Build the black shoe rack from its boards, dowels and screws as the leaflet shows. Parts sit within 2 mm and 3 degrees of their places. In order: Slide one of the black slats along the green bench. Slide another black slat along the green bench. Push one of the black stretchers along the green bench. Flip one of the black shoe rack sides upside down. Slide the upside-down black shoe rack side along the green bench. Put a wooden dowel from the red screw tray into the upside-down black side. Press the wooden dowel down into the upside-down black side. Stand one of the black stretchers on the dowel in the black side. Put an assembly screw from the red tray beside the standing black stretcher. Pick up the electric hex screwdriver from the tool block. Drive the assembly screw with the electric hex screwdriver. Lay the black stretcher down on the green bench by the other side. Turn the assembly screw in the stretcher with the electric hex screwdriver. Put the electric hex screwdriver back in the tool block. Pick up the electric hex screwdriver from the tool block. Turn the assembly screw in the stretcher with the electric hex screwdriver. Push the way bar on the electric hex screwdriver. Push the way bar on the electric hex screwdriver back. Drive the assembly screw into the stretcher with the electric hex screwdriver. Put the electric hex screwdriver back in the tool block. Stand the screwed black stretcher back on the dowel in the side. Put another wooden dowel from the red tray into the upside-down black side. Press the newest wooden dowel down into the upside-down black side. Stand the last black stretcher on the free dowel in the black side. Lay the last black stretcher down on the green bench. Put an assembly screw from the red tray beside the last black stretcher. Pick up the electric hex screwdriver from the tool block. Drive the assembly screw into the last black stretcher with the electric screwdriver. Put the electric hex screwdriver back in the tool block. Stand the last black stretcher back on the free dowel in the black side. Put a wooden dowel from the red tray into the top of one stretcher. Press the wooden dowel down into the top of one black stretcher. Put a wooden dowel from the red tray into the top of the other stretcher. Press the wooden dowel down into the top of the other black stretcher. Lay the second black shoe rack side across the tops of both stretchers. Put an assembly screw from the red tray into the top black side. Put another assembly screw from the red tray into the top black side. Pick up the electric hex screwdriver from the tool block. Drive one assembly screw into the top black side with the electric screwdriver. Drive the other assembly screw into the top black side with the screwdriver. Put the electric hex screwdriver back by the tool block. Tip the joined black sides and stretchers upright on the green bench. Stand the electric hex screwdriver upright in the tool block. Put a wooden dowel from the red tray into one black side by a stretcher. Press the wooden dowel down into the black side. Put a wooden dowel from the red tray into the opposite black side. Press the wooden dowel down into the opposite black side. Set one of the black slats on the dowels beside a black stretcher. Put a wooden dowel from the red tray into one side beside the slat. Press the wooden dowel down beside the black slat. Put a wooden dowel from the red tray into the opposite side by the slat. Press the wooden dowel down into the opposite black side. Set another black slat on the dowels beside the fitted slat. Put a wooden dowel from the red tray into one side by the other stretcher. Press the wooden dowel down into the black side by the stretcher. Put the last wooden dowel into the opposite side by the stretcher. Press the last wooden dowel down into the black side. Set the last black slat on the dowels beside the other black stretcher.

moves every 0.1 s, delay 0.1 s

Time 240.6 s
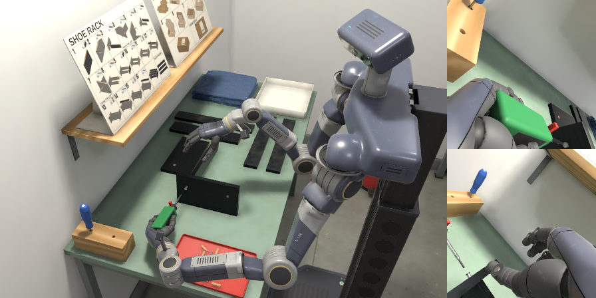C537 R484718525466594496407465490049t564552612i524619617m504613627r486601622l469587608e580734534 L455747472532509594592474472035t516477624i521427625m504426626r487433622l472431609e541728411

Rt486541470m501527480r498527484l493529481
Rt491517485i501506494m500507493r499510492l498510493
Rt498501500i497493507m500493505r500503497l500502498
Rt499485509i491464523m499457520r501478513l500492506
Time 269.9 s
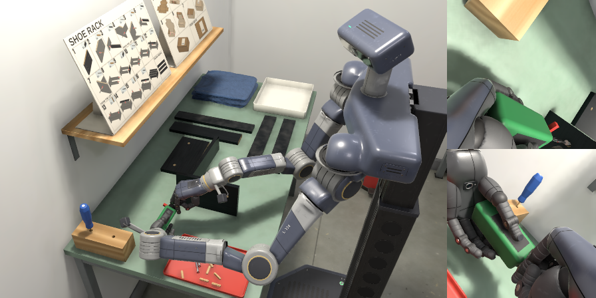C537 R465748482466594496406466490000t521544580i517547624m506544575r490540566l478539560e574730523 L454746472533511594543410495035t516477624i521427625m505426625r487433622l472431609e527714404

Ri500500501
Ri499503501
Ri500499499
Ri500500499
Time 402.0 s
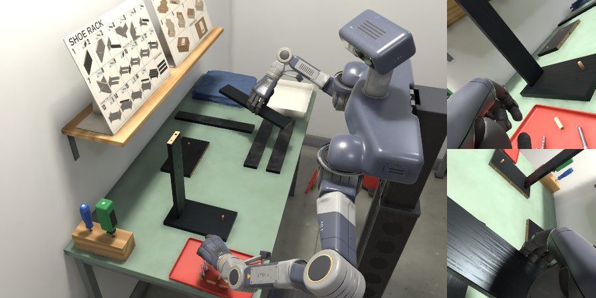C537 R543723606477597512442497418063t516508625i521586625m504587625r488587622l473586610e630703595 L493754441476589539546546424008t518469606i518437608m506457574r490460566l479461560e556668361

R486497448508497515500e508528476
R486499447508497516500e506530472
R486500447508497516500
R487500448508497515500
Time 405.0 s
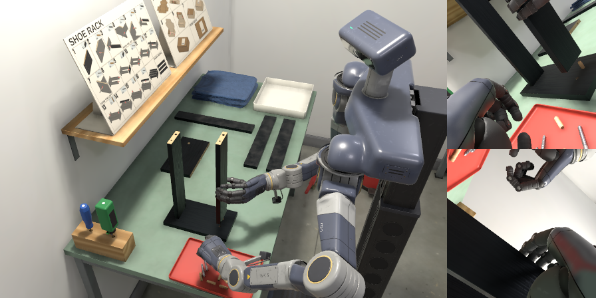C537 R503723485406499534466500406063t516508625i521586625m504586625r488586622l473586610e614740545 L493754441476589539546546424008t518469606i518437608m506457574r490460566l479461560e556668361

hold
hold
hold
R500503501
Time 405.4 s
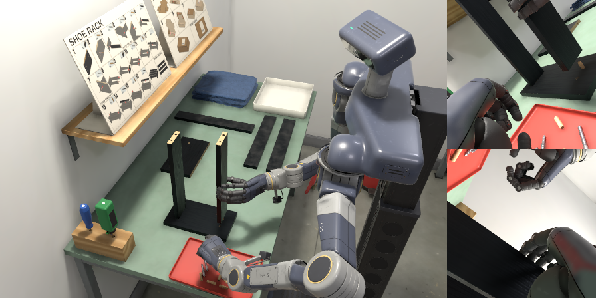C537 R503723485406499533467500406063t514508625i522586625m504587625r488587621l473586610e614740545 L493754441476589539546546424008t518469606i518437608m506457574r490460566l479461560e556668361

R500507501
R500507501
R500505501e497500503
R501502501
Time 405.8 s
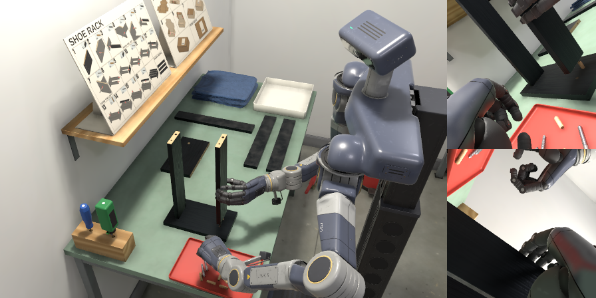C537 R503726486406499534466500406063t514508625i522586625m504587625r488587621l473586610e614740546 L493754441476589539546546424008t518469606i518437608m506457574r490460566l479461560e556668361

hold
hold
hold
R501500500t503555481
R501502500
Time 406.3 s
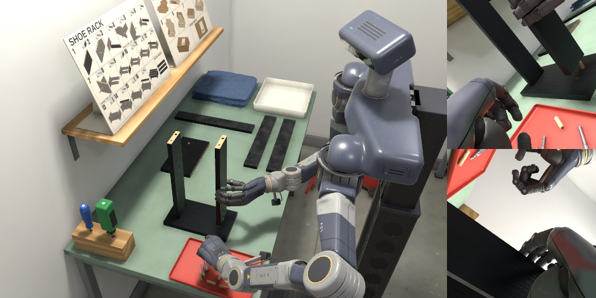C537 R503727486406499534466500406063t514508625i522586625m504587625r488587621l473586610e613740547 L493754441476589539546546424008t518469606i518437608m506457574r490460566l479461560e556668361

R501503501
R501504501e497499504
R502504500e496499505
R502504500e496499504
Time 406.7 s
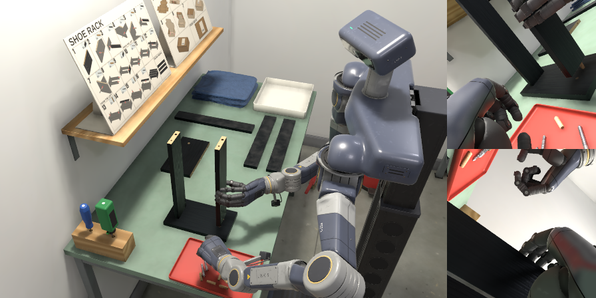C537 R502728486406499534466500406063t514508625i522586625m504587625r488587621l473586610e613739548 L493754441476589539546546424008t518469606i518437608m506457574r490460566l479461560e556668361

R501505501e497499504
R501506501e497499503
R501507502t505554481e497500504
R500508502e497500504
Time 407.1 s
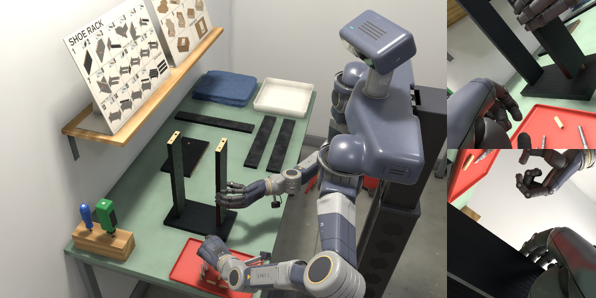C537 R503729485406499533467500406063t513508624i521586625m504587625r488587621l473586610e611739550 L493754441476589539546546424008t518469606i518437608m506457574r490460566l479461560e556668361

R500510501e497499504
R501510501e497499504
R501511502t508555482e498499503
R500512501e499500502
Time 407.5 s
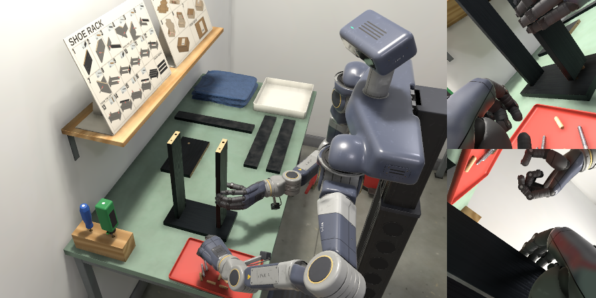C537 R503731485406498533467499406063t511508624i520586625m503587625r487587621l473586610e610739551 L493754441476589539546546424008t518469606i518437608m506457574r490460566l479461560e556668361

R500499501500500500500t509555481m501483497r501492500e500500499
R501497501500500499500
hold
hold
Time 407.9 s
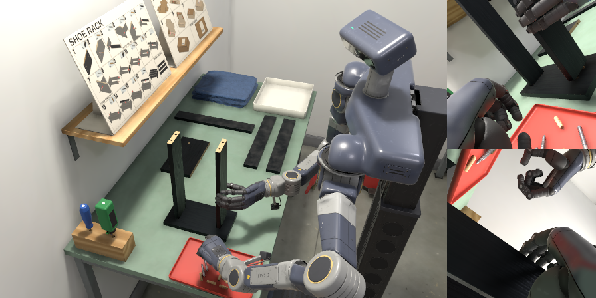C537 R503731485406498533467499406063t513508624i521586625m504587625r488587622l473586610e610739551 L493754441476589539546546424008t518469606i518437608m506457574r490460566l479461560e556668361

Rt506555481
hold
R501499501
hold
hold
Rt504555481
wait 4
Rt503552485i499472496m501484498r500493500
